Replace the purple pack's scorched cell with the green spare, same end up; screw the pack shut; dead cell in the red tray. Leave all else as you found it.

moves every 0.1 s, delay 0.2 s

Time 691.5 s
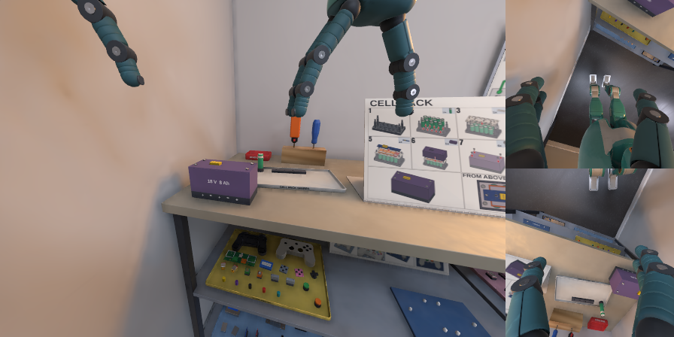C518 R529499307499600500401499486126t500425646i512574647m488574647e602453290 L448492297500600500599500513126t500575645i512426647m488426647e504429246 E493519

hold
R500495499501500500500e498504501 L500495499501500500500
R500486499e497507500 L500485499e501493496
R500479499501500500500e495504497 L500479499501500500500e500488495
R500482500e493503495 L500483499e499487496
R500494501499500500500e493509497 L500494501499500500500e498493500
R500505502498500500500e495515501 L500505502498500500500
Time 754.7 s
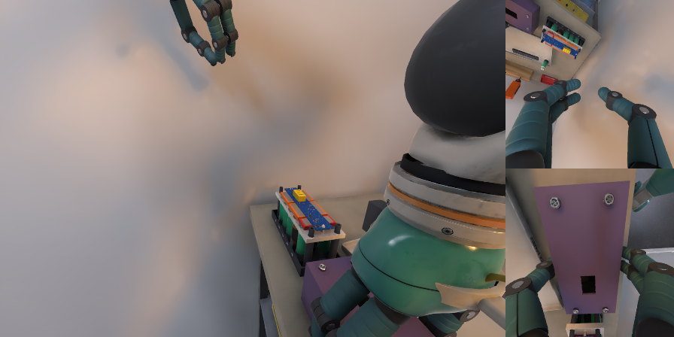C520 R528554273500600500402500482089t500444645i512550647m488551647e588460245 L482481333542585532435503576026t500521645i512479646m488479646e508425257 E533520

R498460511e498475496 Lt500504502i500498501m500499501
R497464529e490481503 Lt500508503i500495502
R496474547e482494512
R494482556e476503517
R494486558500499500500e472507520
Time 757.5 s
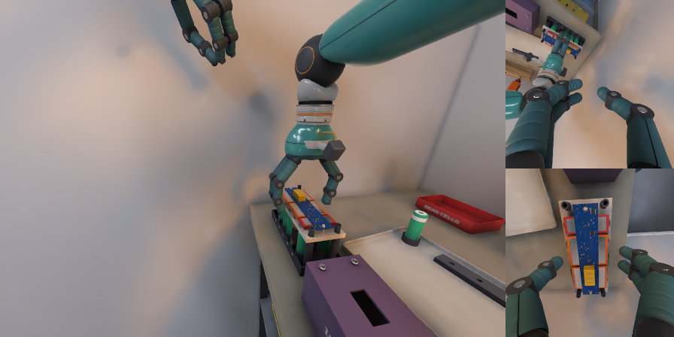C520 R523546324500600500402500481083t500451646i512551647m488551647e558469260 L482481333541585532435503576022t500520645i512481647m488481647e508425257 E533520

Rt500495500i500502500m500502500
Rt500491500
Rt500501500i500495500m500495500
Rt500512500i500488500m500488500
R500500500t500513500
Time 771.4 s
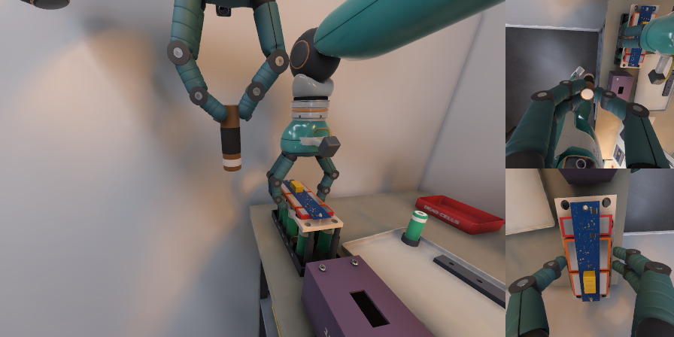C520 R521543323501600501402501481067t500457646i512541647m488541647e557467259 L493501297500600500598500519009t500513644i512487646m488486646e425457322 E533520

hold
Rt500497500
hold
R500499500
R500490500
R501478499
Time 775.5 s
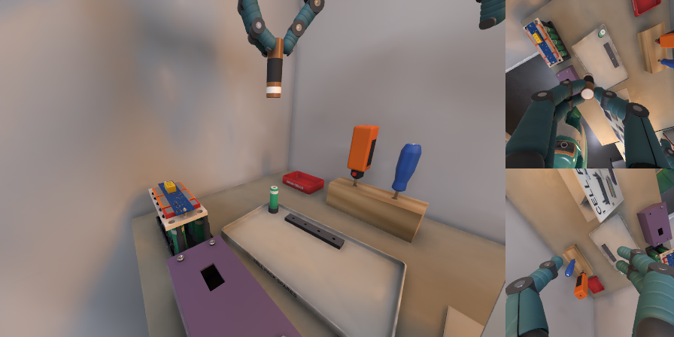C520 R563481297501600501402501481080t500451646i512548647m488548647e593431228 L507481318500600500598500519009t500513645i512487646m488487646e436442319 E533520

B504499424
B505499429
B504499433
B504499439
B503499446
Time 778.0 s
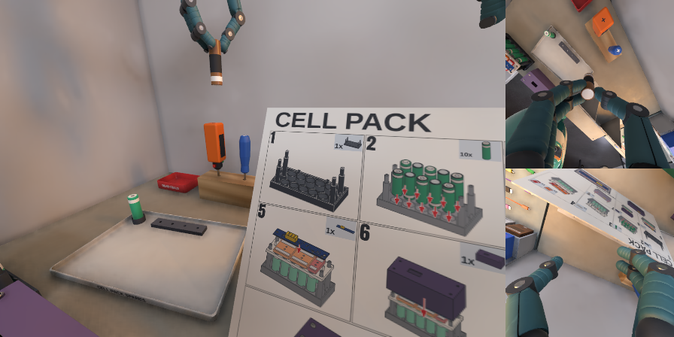C520 R563481297501600501402501481080t500451646i512548647m488548647e593431228 L477474344500600500579500562009t500513645i512487646m488487646e413440314 E533520

L461523535500472500500
L463529534501471501500
L465534531501470501500
L467538529500471500500
L469542528500472500500e491510498
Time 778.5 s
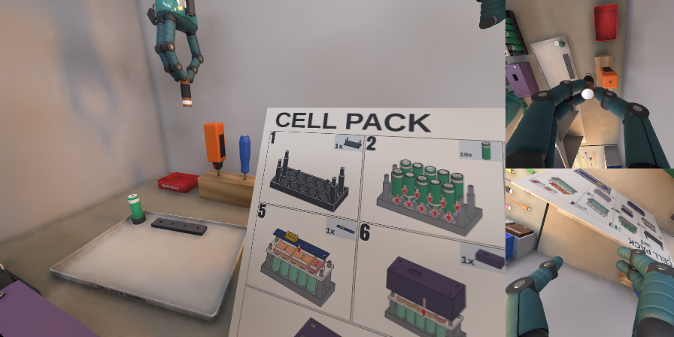C520 R563481297501600501402501481080t500451646i512548647m488548647e593431228 L455488362500600500535500594009t500513645i512487646m488487646e404446312 E533520

L471544526501472500500
L472544525501473500500
L472545525500475500500
L473545525500477500500
L474546524500478500500
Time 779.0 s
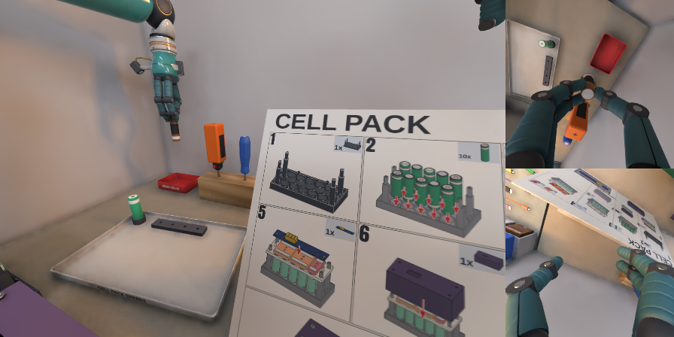C520 R563481297501600501402501481080t500451646i512548647m488548647e593432228 L438512376500600500484500599009t500513645i512487646m488487646e401454313 E533520

L476545521501481500500
L480543517501485501500
L489536510500491501500
L497527504500495500500
L500514501
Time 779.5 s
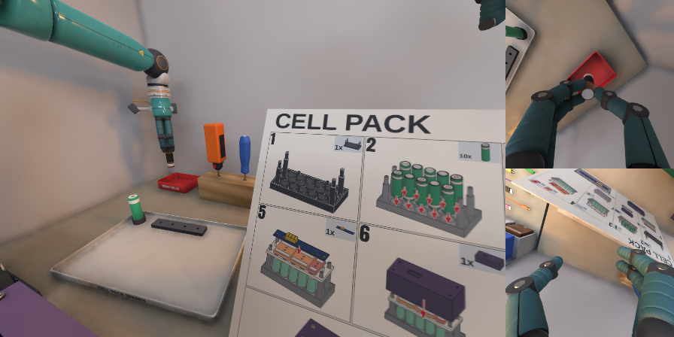C520 R563481297501600501402501481080t500451646i512548647m488548647e593432228 L426533386500600500455500589009t500513645i512487646m488487646e404462316 E533520

L500504500
hold
hold
L507506503501500500500
L512513506
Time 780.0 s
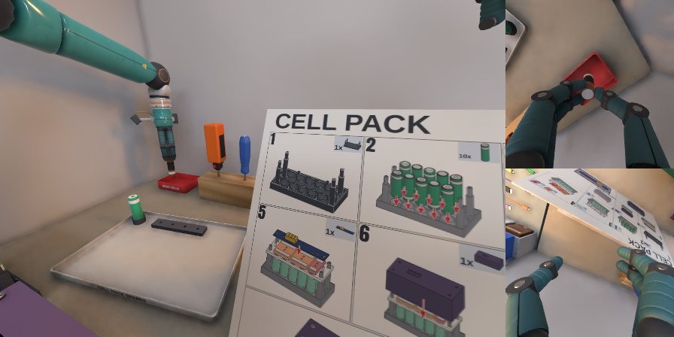C520 R563481297501600501402501481080t500451646i512548647m488548647e593432228 L426539386500600500453500588009t500513645i512487646m488487646e406466317 E533520

L511518505
L506518503
L502517502
L501515500
L500509500
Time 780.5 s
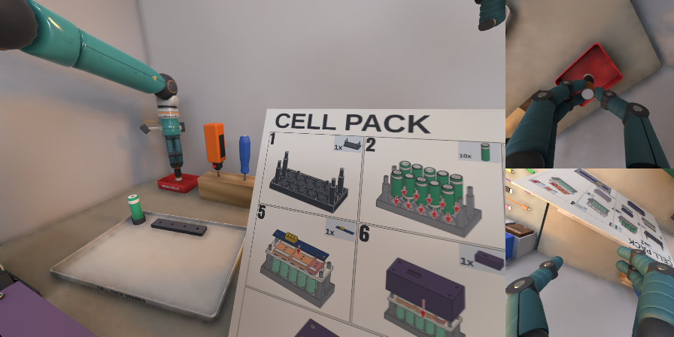C520 R563481297501600501402501481080t500451646i512548647m488548647e593432228 L430547389500600500453500588009t500513645i512487646m488487646e410471319 E533520

L500503500
hold
hold
R503501500t500505500i500496500m500496500 L500501500t500481492i500517493m500518492
R506501500t500513500i500488500m500488500 Lt500494498i500506498m500506498
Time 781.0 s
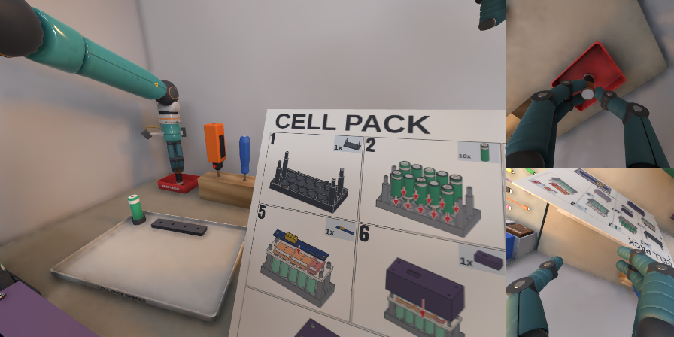C520 R563481297501600501402501481080t500451646i512548647m488548647e593432228 L430550389500600501453499588009t500513645i512487646m488487646e411472319 E533520

R508500499500499500500i500488500m500488500 Lt500501500i500499500m500499500
R508500499t500510500i500488500m500488500 Lt500502500i500498500m500498500
R509501500500499500500t500511500i500488500m500488500 Lt500503500i500497500m500497500
R510501500500499500500t500501500i500499500m500499500 Lt500503500i500496500m500496500
R512501499500498500500t500507498i500495499m500495499 Lt500510500i500490500m500490500
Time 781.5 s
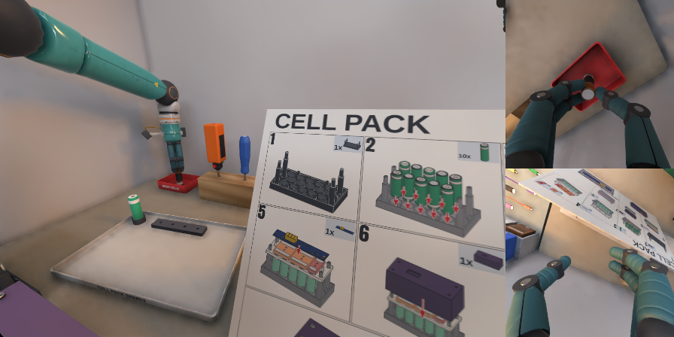C520 R567482296501600501402501480050t500466646i512533647m488533647e594432226 L430550389500600501453499588015t500517645i512485646m488484646e411472319 E533520

R513501498500498500500t500504500i500496500m500496500 L500497500
R515501499500498500500t500505500 L500488500t500506500m500494500
R516501499500497500500t500503500i500496500m500496500 L501476500t500502500
R518502499500497500500t500506499i500495499m500495499 L505462495
R519503498500497500500t500514496i500489497m500489497 L510452489
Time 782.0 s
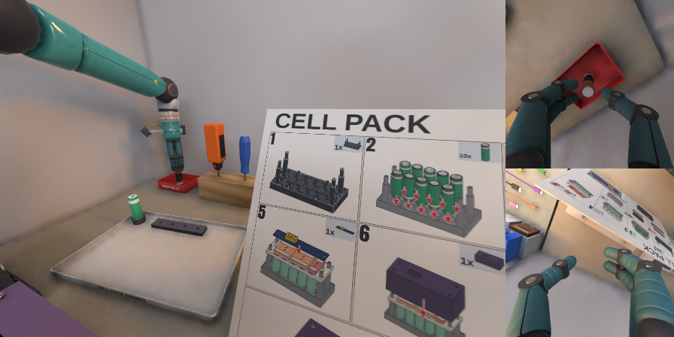C520 R574482296501600501403501476039t500472645i512528647m488528647e597434225 L430546389500600501453499588033t500526645i512475646m488475646e410471319 E533520

R519502498500497500500t500503500i500497500m500497500 L517448482
R519501498500496500500t500496501i500502501m500502501 L523449477
R519502498500496500500 L526449475
R520502498500496500500e504501496 L526449474500500500500
R520502499500496500500e503500496 L526450474
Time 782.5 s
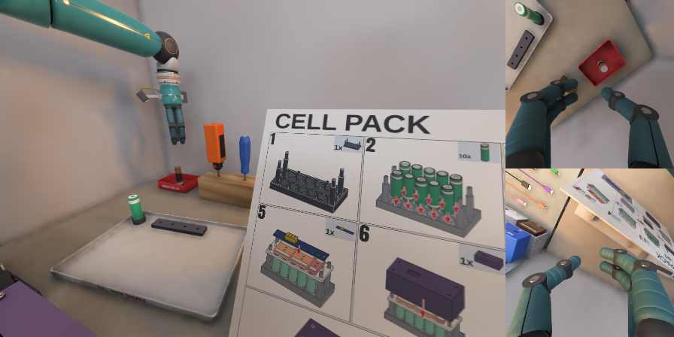C520 R585483295501600501405501469032t500475645i512524646m488524646e600437222 L441518379500600501453499588034t500526645i512475646m488475646e404456315 E533520

R519501499500496500500 L527451474
R519502498500496500500 L528453473
R519502498500496500500 L530454471e509482499
R519502499500497500500 L532457469500500501500e512482500
R519502499499497500500 L534460467e514485501
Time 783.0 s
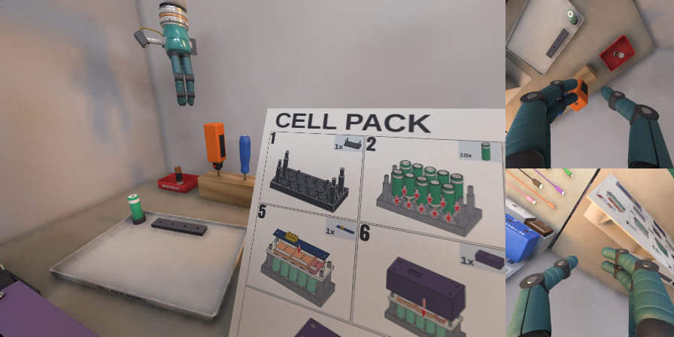C520 R596484294500600501407500462034t500474645i512525646m488525646e602438220 L456491364501600501453499588034t500526645i512475646m488475646e405447312 E533520

R518502498499497500500 L537467464e517485502
R517501499500497500500 L540474462e520486503
R516501499 L542484460
R514502499500498500500 L543493458
R512501499 L544501458
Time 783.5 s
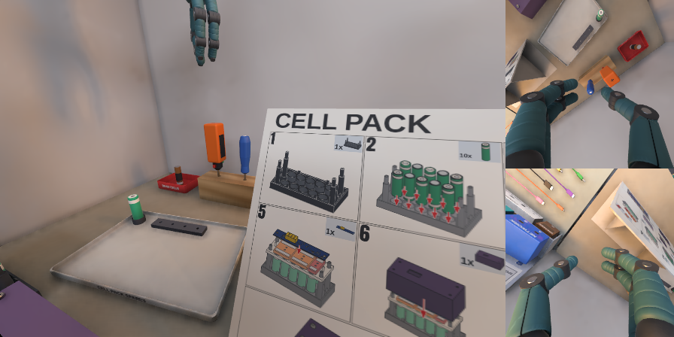C520 R604485294500600500409500458034t500474645i512525646m488525646e603439220 L475476347500600501453499588034t500526645i512475646m488475646e412440313 E533520

R511501499500498500500 L544508458500500500500
R510501499 L542512460
R508501499 L538512463
R507501500 L530510471
R506501500 L521507479
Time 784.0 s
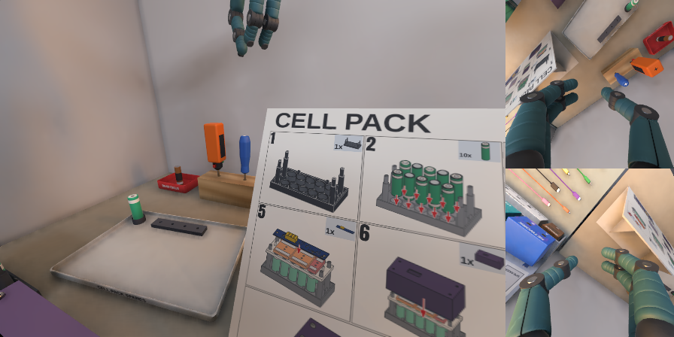C520 R611485293500600500411500455034t500474645i512525646m488525646e604441220 L499478325500600501453499588034t500526645i512475646m488475646e426437316 E533520

R503500500500499500500 L511504489
hold
hold
hold
hold
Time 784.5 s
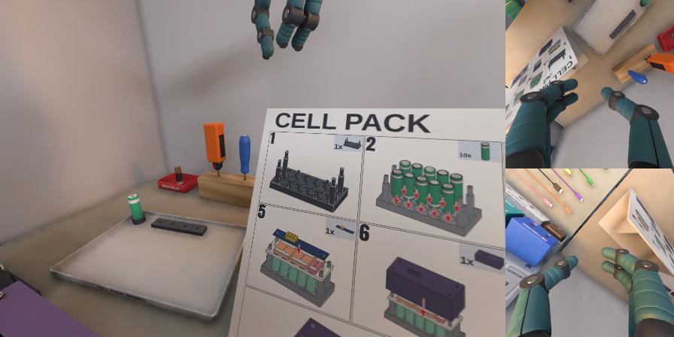C520 R613486293500600500411500454034t500474645i512525646m488525646e604441220 L507481317500600501453499588034t500526645i512475646m488475646e435437317 E533520

hold
B500500502
B499500507
B499501515
B499501523
B498501531
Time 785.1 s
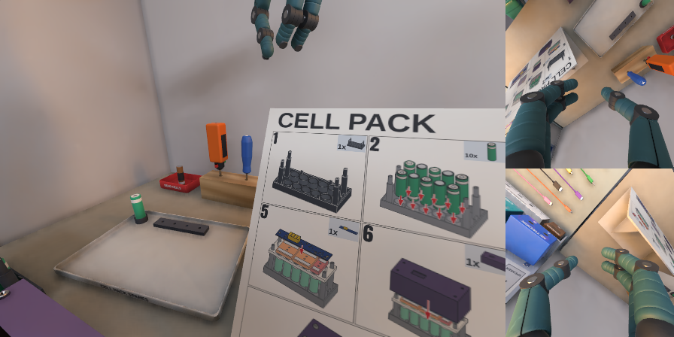C520 R613486293500600500411500454034t500474645i512525646m488525646e604441219 L507481317500600501453499588034t500526645i512475646m488475646e435437318 E533520

B497501538
B496501545
B496502551
B496502558
B496502563
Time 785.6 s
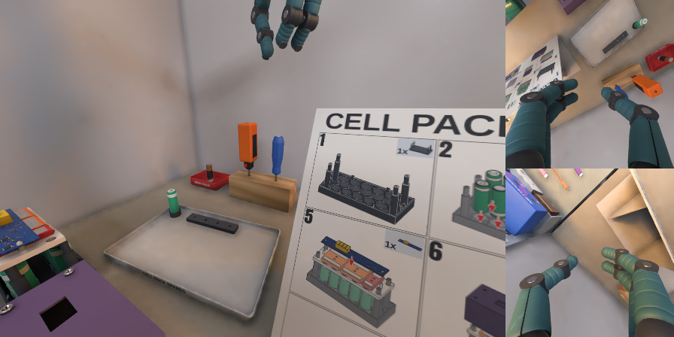C520 R613486293500600500411500454034t500474645i512525646m488525646e604441220 L507481317500600501453499588034t500526645i512475646m488475646e434437318 E533520

B495502568
B494502573
L500500499 B494502577
B494502579
B494503580
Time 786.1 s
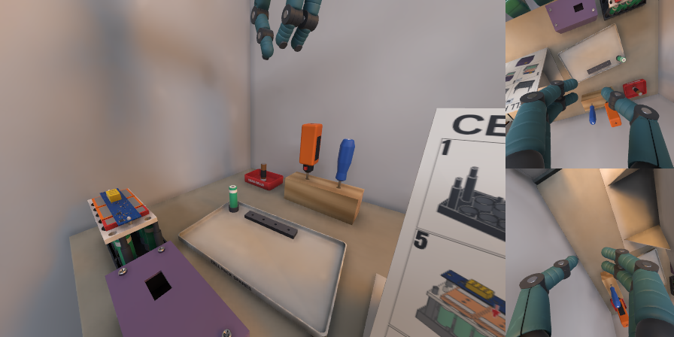C520 R613486293500600500411499454034t500474645i512525646m488525646e605441217 L507481317500600501453500588034t500526645i512475646m488475646e438437319 E533520

B494503582
B494502583
B494502584
B494502582
B494502581
